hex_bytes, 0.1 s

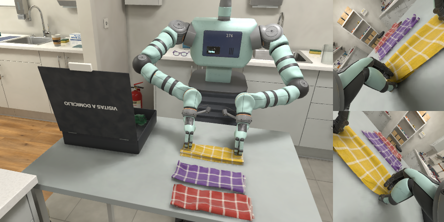R 102 584 905, -1 100 -6, -21 -7 -98, 22, tips 12 20 105, 18 54 105, 3 55 105. L 292 584 857, -2 100 -7, 21 7 97, 17, tips 13 -23 105, 18 -52 106, 3 -54 105. Base. Camera 598, 0 43 90, 100 -1 0

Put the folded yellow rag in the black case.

800813801800800800DA08008138018007ED8008007F08068037EC802800800800EEC8017E97FB80081D7FA800812800800800800
